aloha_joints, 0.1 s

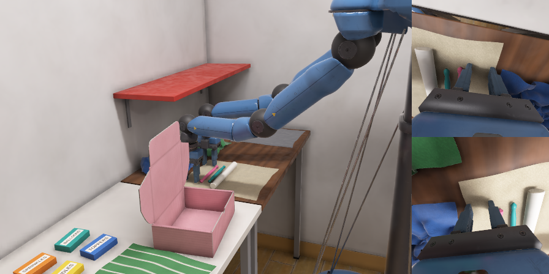R joints -16 47 38 0 -84 -75, 661 -52 18, 0 0 -100, -100 0 0, 36. L joints -9 42 48 0 -89 -81, 659 126 17, 0 0 -100, 100 0 0, 38. Torso joints 665. Base. Camera -22 1369 642, 42 -86 -31, -90 -42 -5
[-0.155, 0.726, 0.831, -0.003, -1.554, -1.414, 0.41, -0.274, 0.816, 0.661, 0.002, -1.474, -1.300, 0.39, 0.665, 0.000, 0.000, 0.000]

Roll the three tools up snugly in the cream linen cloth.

[-0.155, 0.729, 0.814, -0.003, -1.541, -1.414, 0.41, -0.274, 0.822, 0.639, 0.002, -1.458, -1.301, 0.39, 0.665, 0.000, 0.000, 0.000]
